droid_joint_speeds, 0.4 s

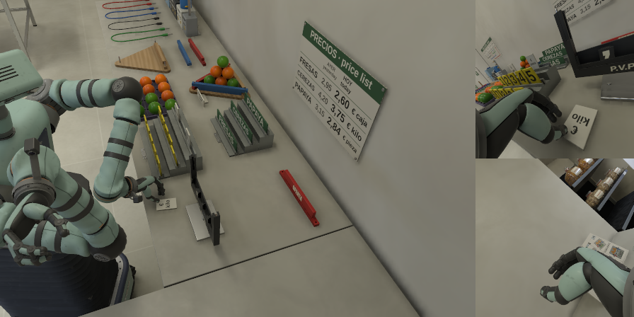R joints 83 18 23 127 83 112 -140, 424 -442 467, 87 -48 11, -48 -87 -5, 24, tips 13 21 104, 18 57 105, 3 58 105. L joints 122 18 -105 105 -142 124 -37, 461 9 19, 40 0 -91, -33 -93 -14, 15, tips 13 -26 104, 18 -54 105, 3 -54 105. Torso joints 186. Base. Camera 673 -721 922, 4 71 -70, 100 -1 5

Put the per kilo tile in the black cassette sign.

[0.00, 0.00, 0.00, 0.00, 0.00, 0.00, 0.00, 0.70, 0.000, 0.000, 0.000, 0.000, 0.000, 0.000, 0.000, 0.000, 0.000, 0.00, 0.00, 0.00, -0.01, 0.00, 0.00, 0.00, 0.71, 0.000, 0.000, 0.000, 0.000, 0.000, 0.000, 0.000, 0.000, 0.000, 0.000, 0.000, 0.000, 0.000]
